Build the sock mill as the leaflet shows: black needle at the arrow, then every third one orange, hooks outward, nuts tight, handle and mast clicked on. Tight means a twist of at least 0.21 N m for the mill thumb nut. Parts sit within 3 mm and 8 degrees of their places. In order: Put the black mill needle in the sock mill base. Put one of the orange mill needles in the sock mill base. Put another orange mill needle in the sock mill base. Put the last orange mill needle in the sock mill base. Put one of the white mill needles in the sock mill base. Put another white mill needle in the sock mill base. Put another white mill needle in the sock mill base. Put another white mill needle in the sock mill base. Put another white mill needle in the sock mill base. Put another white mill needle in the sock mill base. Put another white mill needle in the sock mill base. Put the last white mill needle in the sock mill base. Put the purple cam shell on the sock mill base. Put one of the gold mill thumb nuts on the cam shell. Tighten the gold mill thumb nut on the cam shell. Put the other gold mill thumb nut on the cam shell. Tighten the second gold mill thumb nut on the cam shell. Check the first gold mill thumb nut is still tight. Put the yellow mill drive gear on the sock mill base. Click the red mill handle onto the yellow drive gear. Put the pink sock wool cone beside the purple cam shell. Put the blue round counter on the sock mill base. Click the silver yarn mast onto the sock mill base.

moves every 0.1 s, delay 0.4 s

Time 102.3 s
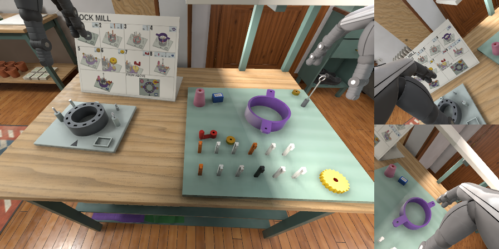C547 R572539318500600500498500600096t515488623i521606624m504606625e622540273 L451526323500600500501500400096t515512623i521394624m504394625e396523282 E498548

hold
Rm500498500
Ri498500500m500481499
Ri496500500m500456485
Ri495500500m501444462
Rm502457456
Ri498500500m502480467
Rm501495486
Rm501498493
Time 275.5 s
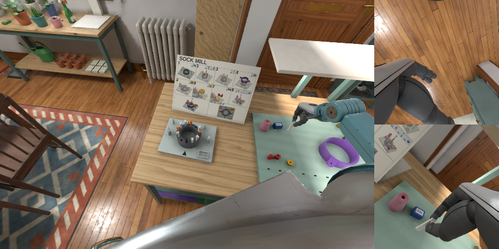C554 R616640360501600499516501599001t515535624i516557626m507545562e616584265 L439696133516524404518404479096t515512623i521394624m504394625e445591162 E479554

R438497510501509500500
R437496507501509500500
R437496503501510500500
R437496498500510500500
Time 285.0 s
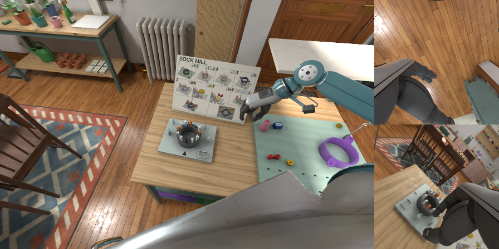C554 R558620342498600502400498502015t515526624i515569626m506543574e620567283 L437698131515524404518404479096t515512623i521394624m504394625e443593160 E479554

R532522470499468499500
R534524470499468498500
R536526468499467498500
R538527468499467499500
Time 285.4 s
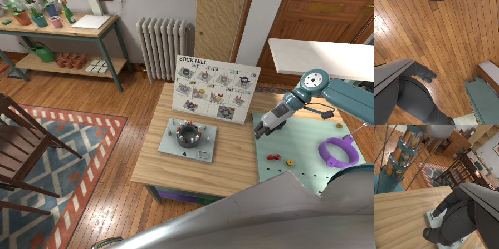C554 R571628329498600501410499456015t515526624i515569626m506543574e621567281 L437699131515524404518404478096t515512623i521394624m504394625e443593160 E479554

R540528467500469499500
R542529467500473499500
R540528468500479499500
R536525472500486499500
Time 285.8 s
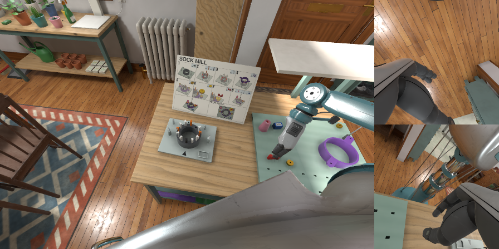C554 R586638317499600500441500419015t515526624i515569626m506543574e622565279 L437698131515524404518404478096t515512623i521394624m504394625e443593160 E479554

R530520477500492499500
R523516482500495500500
R514510488500497500500
R506504495
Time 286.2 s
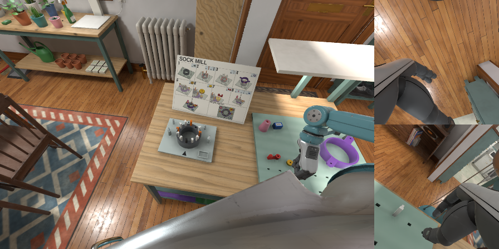C554 R603651303500600500477500403015t515526624i515569626m506543574e625562275 L437698131515524404518404478096t515512623i521394624m504394625e443593160 E479554

R501501499
R500500500
hold
R501503501500501500500
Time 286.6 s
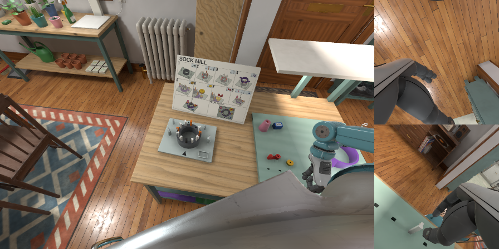C554 R613658295500600500486500401015t515526624i515569626m506543574e626561271 L437698131515524404518404478096t515512623i521394624m504394625e443593160 E479554

R501509501500504500500
R500513501499504500500
R500515501
R500513501
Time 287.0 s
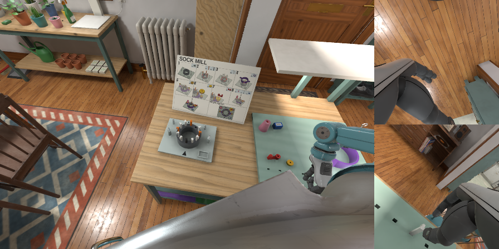C554 R614658295500600500486500401015t515526624i515569626m506543574e626561271 L437698131515524404518404478096t515512623i521394624m504394625e443593160 E479554

R500510500
R500507500
hold
hold
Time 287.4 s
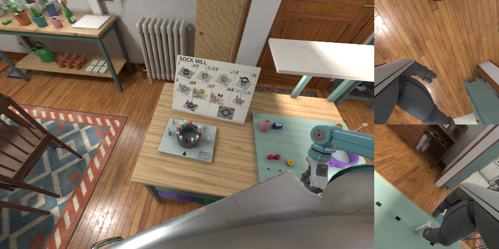C554 R614664295500600499482499402015t515526624i515569626m506543574e624567271 L437698131515524404518404478096t515512623i521394624m504394625e443593160 E479554

hold
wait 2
R501500500
hold
hold
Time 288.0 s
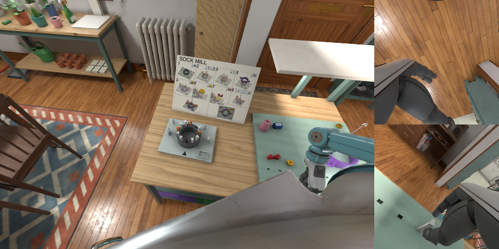C554 R614666295500600499482499402015t515526624i515569626m506543574e622570271 L437698131515524404518404478096t515512623i521394624m504394625e443593160 E479554

hold
Rt500505500i501492499
hold
Rt500505500
Rt500504500i500495500
Rt500504500
Rt500504500i500496500
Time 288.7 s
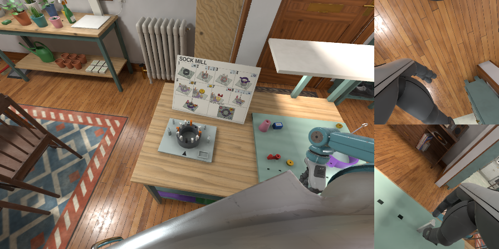C554 R614666295500600499482499402014t515526624i515568626m506543574e622570271 L437698131515524404518404478096t515512623i521394624m504394625e443593160 E479554

Rt500505500i501495500
Rt500501500i500499500
Rt500505498i501495498m500500499
R500500500t501510496i502490496m500500497
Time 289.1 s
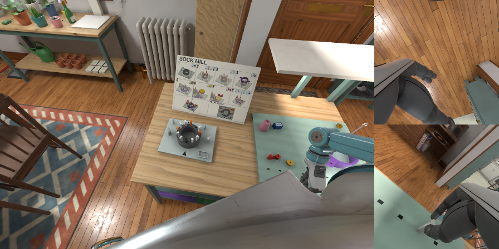C554 R614666295500600499482499402004t515532624i516560625m506543574e622570271 L437698131515524404518404478096t515512623i521394624m504394625e443593160 E479554

Rt501513495i502487495
Ri502488496m500500497
Rm500500497
Rm500500497
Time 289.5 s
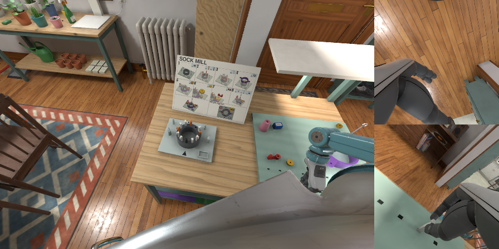C554 R614666295500600499482499402002t515534625i516558626m506543574e622570271 L437699131515524404518404478096t515512623i521394624m504394625e443593160 E479554

Rm500500497
hold
Rm500500497
R500494500
